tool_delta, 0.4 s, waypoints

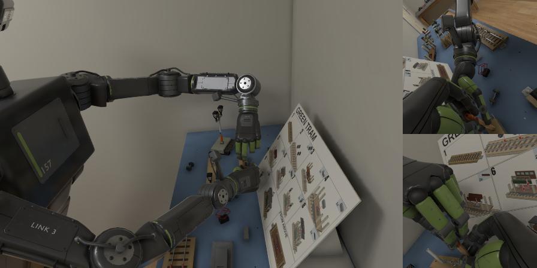R 64 554 723, 0 38 93, 100 0 0, 2, tips 15 37 125, 23 54 125, 6 54 125, -10 43 56, -22 42 51. L 63 508 728, -4 100 3, 19 -2 98, 3, tips 15 -38 124, 23 -56 124, 6 -56 124, -10 -40 62, -21 -39 56. Base. Camera 635, -7 49 87, 99 14 0

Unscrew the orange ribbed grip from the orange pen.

R500500501500500500498t500517494i499494498m500490496r500500500l501500500 L502500500499500433497t501497499i500500500m500502499r500499497l500499497 B500500500
